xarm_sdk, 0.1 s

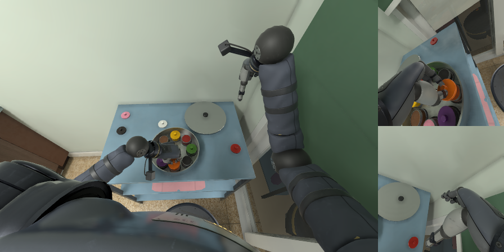R 574 -54 372, 0 0 -100, 100 0 0, 96, tips 15 -12 123, 21 106 124, 4 106 125, -13 107 122, -28 104 102. L 329 153 90, 0 0 -100, -58 82 0, 0, tips 16 -37 124, 16 -59 125, 7 -45 63, -10 -42 56, -22 -41 51. Base. Camera 119 19 719, 55 15 -82, 27 -96 0
right.set_servo_cartesian([573.6, -53.7, 372.4, -180.0, 0.0, 90.0])
right.set_gripper_position(850)
right.move_thumb(14.9, -12.0, 123.1)
right.move_index(21.1, 105.7, 124.2)
right.move_middle(3.9, 106.3, 125.3)
right.move_ring(-12.5, 106.7, 121.6)
right.move_little(-28.2, 104.4, 102.2)
left.set_servo_cartesian([328.8, 152.6, 89.7, 179.8, 0.2, -144.8])
left.set_gripper_position(0)
left.move_thumb(15.5, -37.2, 123.8)
left.move_index(15.8, -59.4, 124.9)
left.move_middle(6.7, -44.9, 62.8)
left.move_ring(-10.0, -42.4, 56.1)
left.move_little(-21.7, -41.4, 51.2)
base.move(0.0, 0.0, 0.0)

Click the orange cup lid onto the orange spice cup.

right.set_servo_cartesian([573.7, -53.5, 372.4, -180.0, 0.0, 90.0])
left.set_servo_cartesian([328.4, 154.6, 73.6, 179.8, 0.2, -144.8])
left.move_thumb(20.1, -65.4, 110.7)
left.move_index(20.6, -31.5, 111.8)
left.move_middle(6.7, -44.9, 63.5)
left.move_ring(-10.5, -41.9, 56.3)
left.move_little(-21.3, -41.4, 51.2)
